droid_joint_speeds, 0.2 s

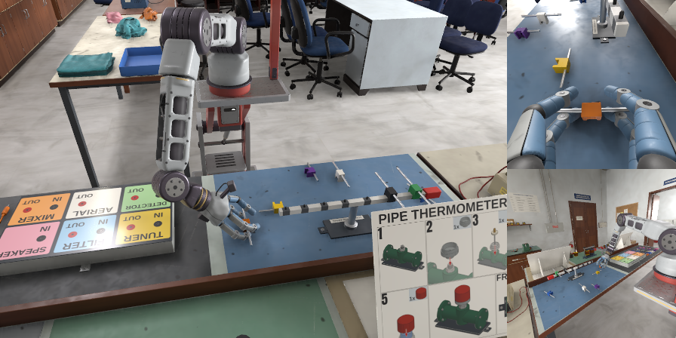R joints 20 68 80 52 66 -57, 803 -28 -17, -1 76 -64, 100 0 -1, 37, tips 18 -26 147, 18 27 147, -18 26 147, -18 -25 147. Torso joints 538. Base. Camera 1507 -142 681, -80 14 -59, 18 98 0

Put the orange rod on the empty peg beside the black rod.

[0.01, 0.01, -0.04, -0.04, 0.04, 0.01, 0.78, 0.000, 0.006, 0.000, 0.000, -0.008, 0.000, 0.000, -0.011, -0.003, 0.000, 0.004, -0.002, 0.000, 0.000, 0.000, 0.00]
